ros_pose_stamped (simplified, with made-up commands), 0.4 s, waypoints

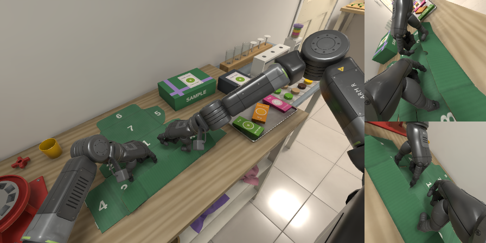R 525 -49 39, 10 8 -99, 83 54 13, 28, tips 14 18 106, 16 78 108, 6 43 74, -10 40 66, -22 39 60. L 546 74 16, 2 -2 -100, -9 100 -2, 60, tips 19 6 123, 21 -94 127, 6 -43 74, -10 -40 66, -21 -39 60. Base. Camera 167 179 585, 57 -43 -70, -63 -77 -4
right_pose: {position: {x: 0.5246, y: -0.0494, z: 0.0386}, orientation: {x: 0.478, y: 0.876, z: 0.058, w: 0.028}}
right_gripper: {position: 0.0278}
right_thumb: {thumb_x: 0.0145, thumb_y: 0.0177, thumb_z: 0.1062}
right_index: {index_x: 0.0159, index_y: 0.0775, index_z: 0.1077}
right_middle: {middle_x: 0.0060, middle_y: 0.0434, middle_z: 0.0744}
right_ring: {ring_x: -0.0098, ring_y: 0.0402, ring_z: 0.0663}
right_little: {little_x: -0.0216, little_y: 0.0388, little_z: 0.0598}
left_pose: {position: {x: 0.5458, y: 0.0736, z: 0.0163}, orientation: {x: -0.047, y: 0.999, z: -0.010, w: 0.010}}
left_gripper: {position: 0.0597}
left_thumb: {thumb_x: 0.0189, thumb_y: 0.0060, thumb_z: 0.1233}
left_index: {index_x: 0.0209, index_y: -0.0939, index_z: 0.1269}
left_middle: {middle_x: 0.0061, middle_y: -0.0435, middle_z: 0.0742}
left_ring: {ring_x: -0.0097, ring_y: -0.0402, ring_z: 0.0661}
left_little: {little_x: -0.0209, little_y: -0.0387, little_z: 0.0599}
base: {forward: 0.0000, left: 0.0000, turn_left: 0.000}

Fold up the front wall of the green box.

right_pose: {position: {x: 0.5247, y: -0.0494, z: 0.0358}, orientation: {x: 0.478, y: 0.876, z: 0.060, w: 0.029}}
right_thumb: {thumb_x: 0.0145, thumb_y: 0.0169, thumb_z: 0.1062}
right_index: {index_x: 0.0158, index_y: 0.0776, index_z: 0.1077}
right_middle: {middle_x: 0.0065, middle_y: 0.0434, middle_z: 0.0745}
right_ring: {ring_x: -0.0099, ring_y: 0.0403, ring_z: 0.0656}
right_little: {little_x: -0.0214, little_y: 0.0392, little_z: 0.0597}
left_pose: {position: {x: 0.5438, y: 0.0752, z: 0.0109}, orientation: {x: -0.044, y: 0.999, z: -0.001, w: 0.008}}
left_gripper: {position: 0.0552}
left_thumb: {thumb_x: 0.0175, thumb_y: 0.0051, thumb_z: 0.1244}
left_index: {index_x: 0.0196, index_y: -0.0880, index_z: 0.1279}
left_middle: {middle_x: 0.0063, middle_y: -0.0431, middle_z: 0.0745}
left_little: {little_x: -0.0205, little_y: -0.0385, little_z: 0.0604}
